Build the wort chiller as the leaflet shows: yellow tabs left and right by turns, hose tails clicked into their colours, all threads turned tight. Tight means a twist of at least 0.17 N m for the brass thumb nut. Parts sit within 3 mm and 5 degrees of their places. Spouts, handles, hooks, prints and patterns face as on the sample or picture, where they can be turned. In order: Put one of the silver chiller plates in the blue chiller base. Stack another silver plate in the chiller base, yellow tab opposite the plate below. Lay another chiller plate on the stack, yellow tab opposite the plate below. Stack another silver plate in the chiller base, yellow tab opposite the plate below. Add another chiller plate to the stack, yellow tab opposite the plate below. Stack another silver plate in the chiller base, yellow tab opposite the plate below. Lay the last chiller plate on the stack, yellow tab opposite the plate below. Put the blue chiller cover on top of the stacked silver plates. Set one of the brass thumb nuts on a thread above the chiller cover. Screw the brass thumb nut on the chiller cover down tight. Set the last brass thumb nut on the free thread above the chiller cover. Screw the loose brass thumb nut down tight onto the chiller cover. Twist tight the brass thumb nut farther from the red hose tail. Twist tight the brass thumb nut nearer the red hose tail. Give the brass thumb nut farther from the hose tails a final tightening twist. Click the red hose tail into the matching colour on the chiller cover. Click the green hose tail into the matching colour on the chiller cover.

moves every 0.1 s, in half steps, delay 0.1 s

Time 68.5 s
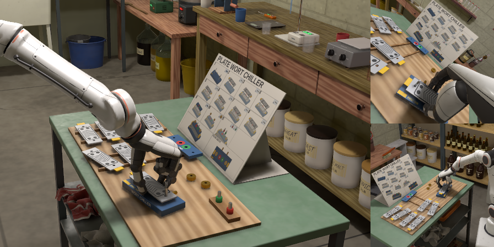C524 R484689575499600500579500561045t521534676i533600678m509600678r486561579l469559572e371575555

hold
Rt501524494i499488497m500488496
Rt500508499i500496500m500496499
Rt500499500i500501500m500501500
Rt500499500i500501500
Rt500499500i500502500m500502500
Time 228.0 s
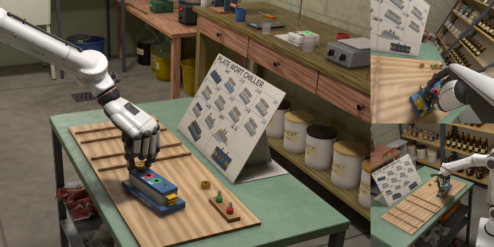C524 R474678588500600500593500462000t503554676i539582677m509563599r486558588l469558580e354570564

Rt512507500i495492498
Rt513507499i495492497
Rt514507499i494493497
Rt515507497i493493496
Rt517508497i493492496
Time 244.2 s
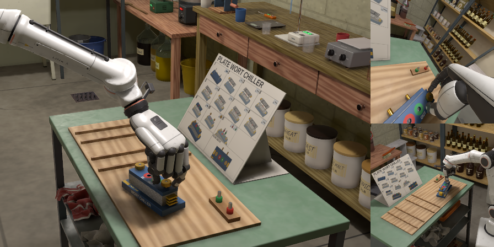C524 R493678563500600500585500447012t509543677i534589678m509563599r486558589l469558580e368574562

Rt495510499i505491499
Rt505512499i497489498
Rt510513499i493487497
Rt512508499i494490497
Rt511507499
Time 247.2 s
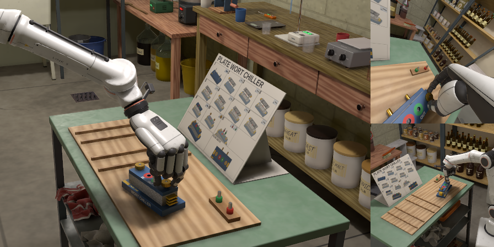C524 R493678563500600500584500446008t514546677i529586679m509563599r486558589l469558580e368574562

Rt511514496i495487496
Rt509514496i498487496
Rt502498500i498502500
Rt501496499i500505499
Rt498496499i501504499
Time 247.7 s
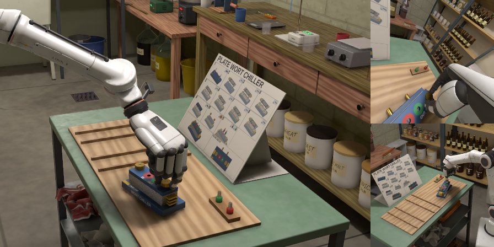C524 R493678563500600500584500447013t521542677i522590678m510563599r486558589l469558580e368574562

Rt492499500i507502500
Rt486503500i514497500
Rt483508500i516493500
Rt488509500i511491500
Rt497510499i503491499
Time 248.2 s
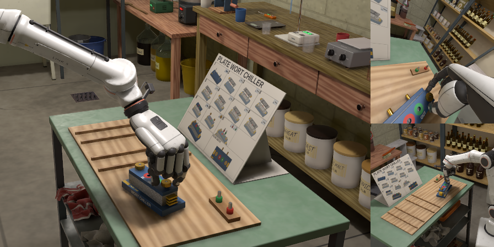C524 R493678563500600500585500447004t502548677i540584678m509563599r486558589l469558580e368574562

Rt506512499i496488498
Rt511513498i494487496
Rt512508500i494490497
Ri494491497
Rt512506499i494491497
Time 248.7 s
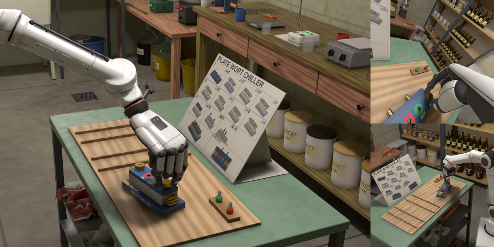C524 R493677563500600500585500447001t507551677i536583679m509563599r486558589l469558580e368574562

Rt513508498i494491496
Rt514509497i493490496
Rt513510496i492489495
Rt513511496i493488495
Rt512513496i495487496
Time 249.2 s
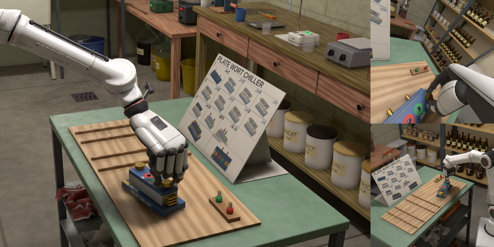C524 R493678563500600500584500447008t516545677i527587679m509563599r486558589l469558580e368574562

Ri497487496
Rt503500500i497501500
Rt501497499i498504499
Rt500496499i500505499
Rt496498499i504503499
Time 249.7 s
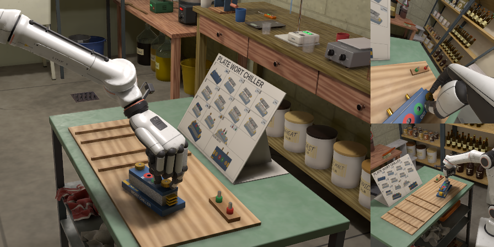C524 R493678563500600500585500447015t521541676i522591678m510563599r486558589l469558580e368574562

Rt489501500i511499500
Rt484506500i516494500
Rt485509500i515492500
Rt493509500i507491500
Rt503511500i498489499
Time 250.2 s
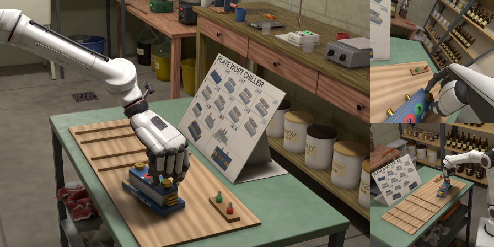C524 R493678563500600500585500447004t502549677i541584678m509563599r486558589l469558580e368574562

Rt510513499i493487497
Rt512508499
Ri494491497
Rt511507499
Rt512508498i494491496
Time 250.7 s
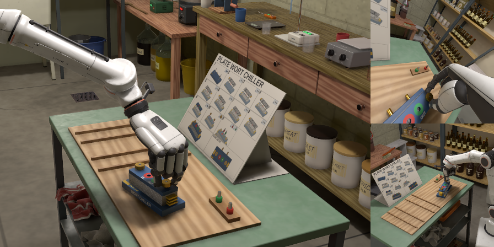C524 R493678563500600500585500447001t508550677i536582679m509563599r486558589l469558580e368574562

Rt512509497i493491495
Rt513510496i492490495
Rt513511496i493489495
Rt512513496i494488496
Rt510514496i496487496
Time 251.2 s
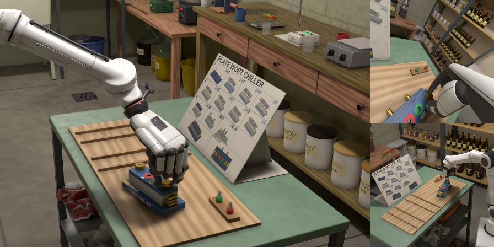C524 R493678563500600500584500447010t519544677i524587678m509563599r486558589l469558580e368574562

Rt504500500i497500500
Rt502498499i499503500
Rt501496500i500505500
Rt498497500i502503500
Rt491500500i508501500
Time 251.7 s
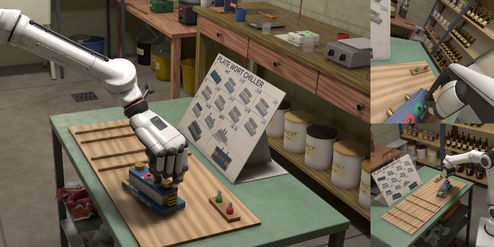C524 R493678563500600500585500447016t520540677i523592678m509563599r486558589l469558580e368574562

Rt485504500i514496500
Rt484509500i516492500
Rt490509499i510491499
Rt499510499i501490498
Rt507512499i495488497
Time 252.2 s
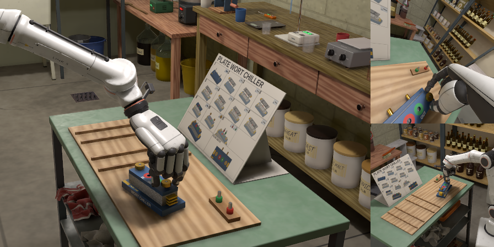C524 R493678563500600500585500447000t504552676i539581677m509563599r486558589l469558580e368574562

Rt510513499i493487497
Rt511507500i494491498
Rt512507499i495491497
Rt512507498i494491496
Rt513508497i494491495
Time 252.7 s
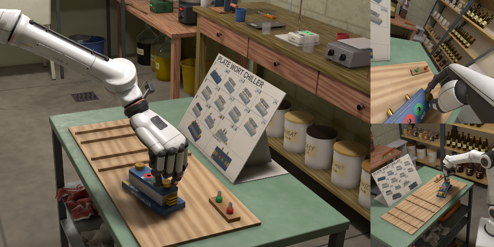C524 R493677563500600500585500447002t508550677i536583679m509563599r486558589l469558580e368574562

Rt513509497i493491496
R497500501t513511497i493490496
Rt513512496i493489496
Rt512513496i495488496
Rt510514496i497487496
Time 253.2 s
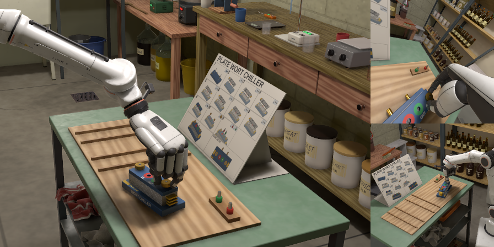C524 R493678563500600500584500446009t520545677i523587678m509563599r486558589l469558580e368574562

Rt503499500i498501500
Rt501496500i499504500
Ri501504500
Rt495498499i506502499
Rt487502500i512498500
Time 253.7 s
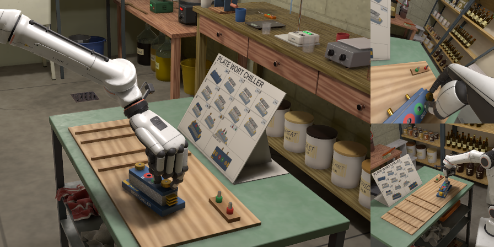C524 R493678563500600500585500447015t518541677i526591678m509563599r486558589l469558580e368574562

Rt483507500i516494500
Rt485509500i513492500
Rt495510499i505491499
Rt505511499i497489498
Rt511513499i493487497
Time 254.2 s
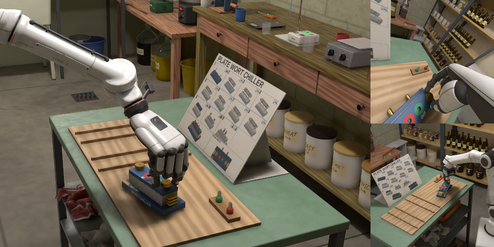C524 R493678563500600500584500447000t504552677i539581678m509563599r486558589l469558580e368574562

Rt512508499i494490497
Rt511507499
Rt511507498i494491496
Rt512508498i493491496
Rt513509498i492491496
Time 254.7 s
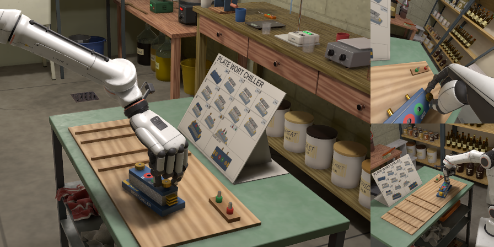C524 R493678563500600500585500447003t508549677i534584679m509563599r486558589l469558580e368574562

Rt514510497i493490496
Rt514511496i494489495
Rt512512495i495487495
Rt510514496i496487496
Rt503500500i497500500
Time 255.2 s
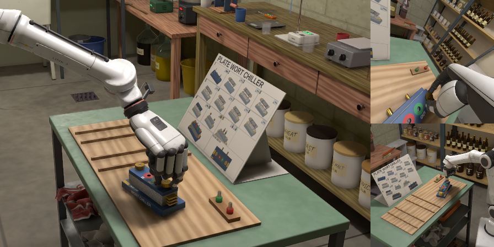C524 R493678563500600500584500446010t522545677i522588678m509563599r486558589l469558580e368574562

Rt501497500i499503500
Rt500496500i500504500
Rt496497499i503503499
Rt490500500i510500500
Rt484505500i515495500
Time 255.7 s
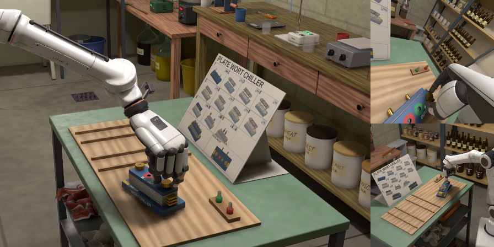C524 R493678563500600500585500447015t514541677i529591678m509563599r486558589l469558580e368574562

Rt484509500i515492500
Rt491510499i508491499
Rt501511499i500490498
Rt509512499i494488497
Rt510512499i493487497
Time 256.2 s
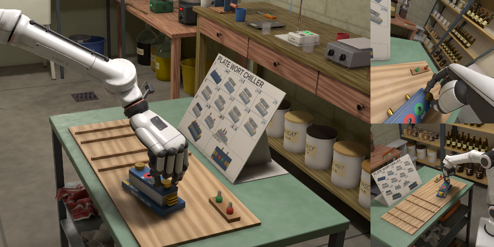C524 R493678563500600500585500447000t505553677i539581678m509563599r486558589l469558580e368574562

Rt511507500i494490498
R498500499t512507499i495491497
Rt513507498i494491496
Rt513509497i493491495
Rt513510496i493490495
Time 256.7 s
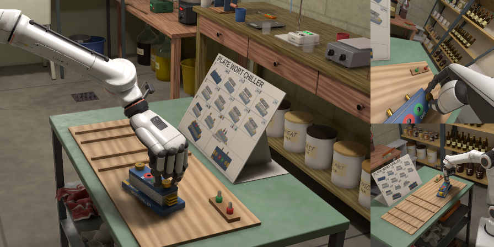C524 R493678563500600500585500447005t511547677i533585678m509563599r486558589l469558580e368574562

Rt513511496i493489495
Rt512512496i493488496
Rt511514496
Ri498487496
Rt502499500i498502500
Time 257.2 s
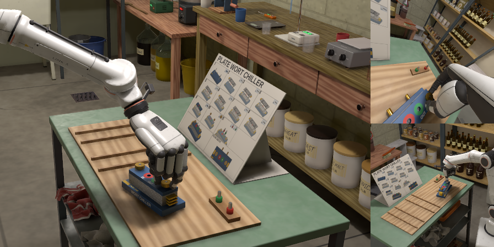C524 R493678563500600500584500447010t521544677i523587678m509563599r486558589l469558580e368574562

Rt501496500i499505500
Rt499496500i501505500
Rt493499500i507502500
Rt486503500i513497500
Rt483508500i516493500
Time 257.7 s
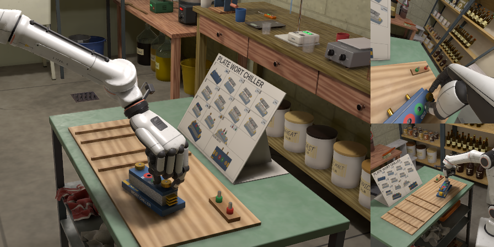C524 R493678563500600500585500447013t510542677i533590678m509563599r486558589l469558580e368574562

Rt488509499i511491499
Rt497510499i503491499
Rt506512499i496488498
Rt511513499i494487497
Rt512508499i495490497
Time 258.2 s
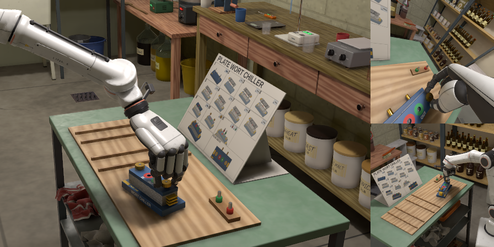C524 R493678563500600500584500447000t505553677i538580678m509563599r486558589l469558580e368574562

Ri495491497
Rt512507498i494491496
Rt512508498i493491496
Rt513509497i492491495
Rt513510497i492490496
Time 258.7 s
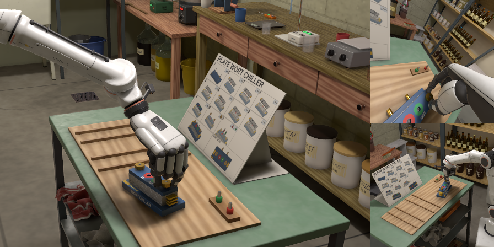C524 R493678563500600500585500447005t511548677i532585679m509563599r486558589l469558580e368574562

Rt513512496i493489495
Rt512513496i495488496
Rt510514496i497487496
Rt504500500i498501500
Rt501497500i499504500
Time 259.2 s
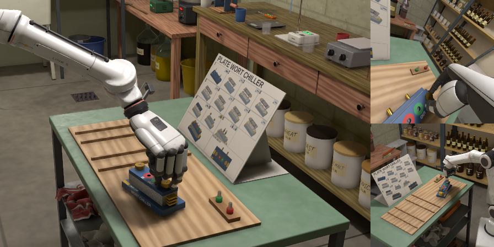C524 R493678563500600500584500446011t521543677i522589678m509563599r486558589l469558580e368574562

Rt500496500i500505500
Rt496498499i504503500
Rt489501499i511499500
Rt484506500i516494500
Rt485509500i515492500
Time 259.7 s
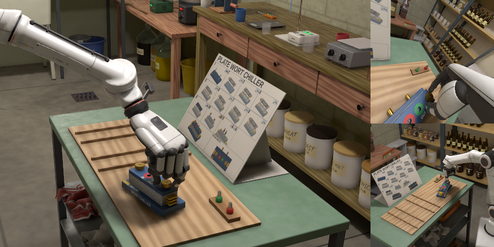C524 R493678563500600500585500447011t507544677i536588679m509563599r486558589l469558580e368574562

Rt493509500i507491499
Rt503511499i498489498
Rt510513499i493487497
Rt512508499
Ri495491497
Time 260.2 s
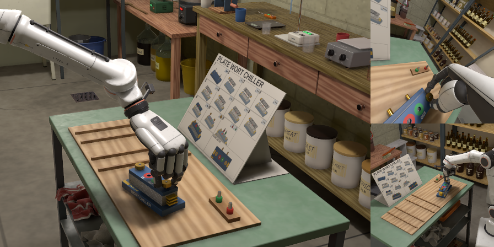C524 R493678563500600500585500447000t506552677i538581679m509563599r486558589l469558580e368574562

Rt512507498i495491496
Rt512508498i494491496
Rt513509498i493491496
Rt513510497i492491496
Rt514511496i493490495
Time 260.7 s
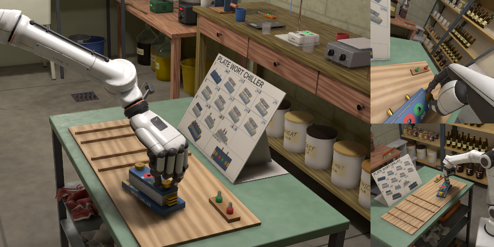C524 R493678563500600500585500447007t513546677i530586679m509563599r486558589l469558580e368574562

Rt513513496i494488496
Rt512514496i496487496
Rt505500500i496500500
Rt502498499i498502499
R499498502t500496499i499504499
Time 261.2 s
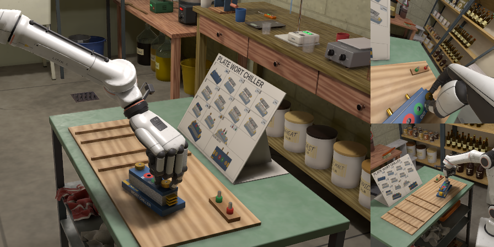C524 R493678563500600500585500447013t521542677i522589678m509563599r486558589l469558580e368574562

Rt498497499i502503499
Rt491499500i508501500
Rt485504500i514497500
Rt484509500i516492500
Rt490510500i510491500
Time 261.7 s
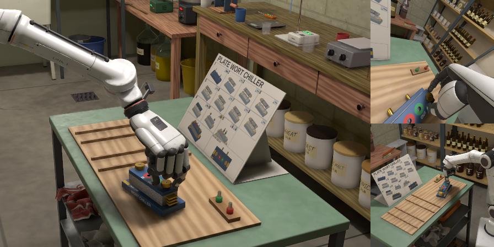C524 R493678563500600500585500447010t506544677i537588678m509563599r486558589l469558580e368574562

Rt499510500i502490499
Rt507512499i495488497
Rt510513498i493487496
Rt511508499i494490497
Rt512507499i495491497
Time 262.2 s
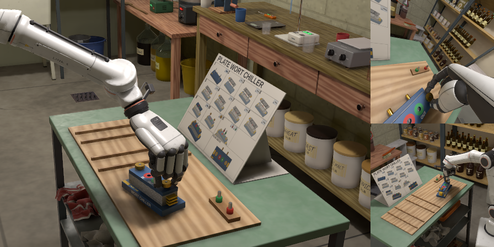C524 R493678563500600500584500446000t505552677i537581678m509563599r486558589l469558580e368574562

Rt513507499i494491497
Rt513508498i493491496
Rt514509497i492491496
Rt514510496i493490495
Rt513512496i494488495
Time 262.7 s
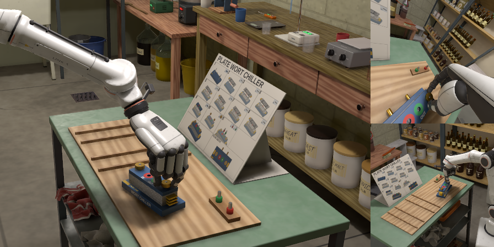C524 R493678563500600500584500447008t514546677i529587679m509563599r486558589l469558580e368574562

Rt511513496i495487496
Rt509514496
Rt502499500i497501500
Rt500496500i499504500
Rt499496499i501505499
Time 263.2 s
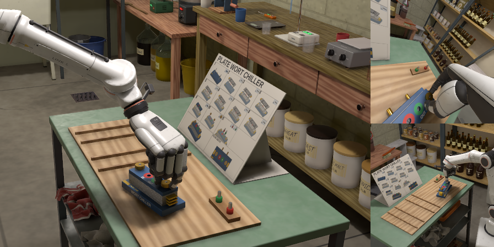C524 R493678563500600500585500447013t521543677i522589678m509563599r486558589l469558580e368574562

Rt494498499i506503499
Rt487502500i512499500
Rt483507500i516493500
Rt486509500i513491500
Rt495510500i505491500
